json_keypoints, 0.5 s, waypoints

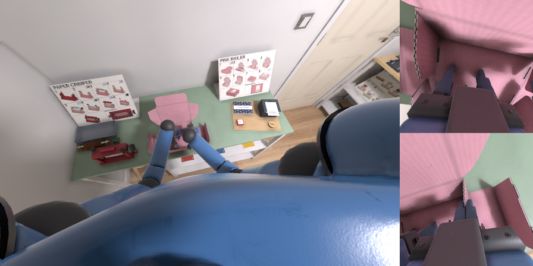R 508 -56 854, 57 -13 -81, -16 -99 4, 6. L 487 74 816, 13 0 -99, 1 -100 0, 50. Base. Camera 85 -15 1669, 42 -10 -90, -22 -97 0
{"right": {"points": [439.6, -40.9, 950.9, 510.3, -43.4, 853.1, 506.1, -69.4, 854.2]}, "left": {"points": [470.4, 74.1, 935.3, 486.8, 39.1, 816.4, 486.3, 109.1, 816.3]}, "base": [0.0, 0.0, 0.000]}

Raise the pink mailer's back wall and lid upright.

{"right": {"points": [418.5, -41.6, 925.3, 499.2, -44.6, 836.0, 496.2, -64.4, 836.1]}, "left": {"points": [468.7, 75.7, 934.5, 486.3, 40.8, 815.8, 484.9, 110.7, 815.6]}, "base": [-0.2, 0.1, 0.000]}
